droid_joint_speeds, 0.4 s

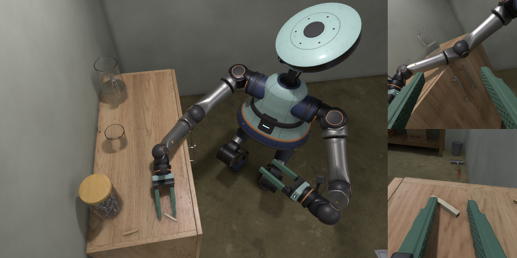R joints 73 14 -33 40 -95 49 -50, 761 -109 16, 67 67 -31, 71 -70 1, 42. L joints 57 33 -20 84 -48 89 -74, 438 113 130, -23 -97 -7, -88 24 -40, 80. Torso joints 69. Camera 938 129 917, -49 -34 -80, -59 81 1

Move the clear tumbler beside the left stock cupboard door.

[0.01, -0.01, 0.00, -0.03, 0.00, 0.00, -0.02, 0.48, 0.00, 0.00, 0.00, 0.00, 0.00, 0.00, 0.00, 0.00, -0.001]
